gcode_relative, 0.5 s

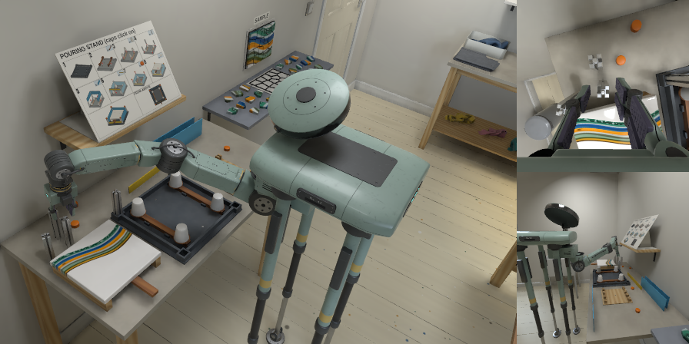R 736 464 981, 25 -7 -97, -26 -97 0, 42. Base. Camera -294 1096 2085, 36 -70 -62, -84 -53 11

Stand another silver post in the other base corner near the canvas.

G91 G1 X-0.5 Y-0.8 Z-40.0
